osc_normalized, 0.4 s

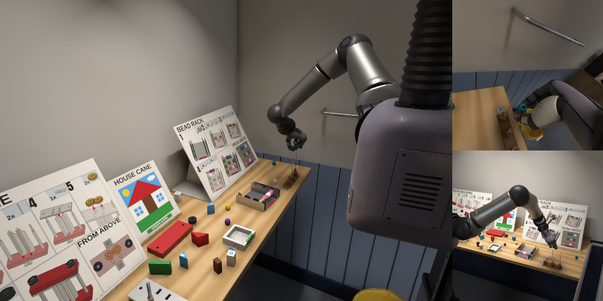R 325 -523 144, 19 -32 -93, -87 -50 -1, 5, tips 13 26 104, 14 50 105, 6 38 53, -8 35 47. Base. Camera 148 480 522, 40 -84 -36, -91 -42 -2

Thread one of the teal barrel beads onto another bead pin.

[-0.007, 0.016, 0.004, 0.000, 0.000, 0.000, 1.00, 0.006, 0.005, 0.001, 0.000, 0.000, 0.000, 0.000, 0.000, 0.000, 0.000, 0.006, -0.006, 0.000, 0.000, 0.000]
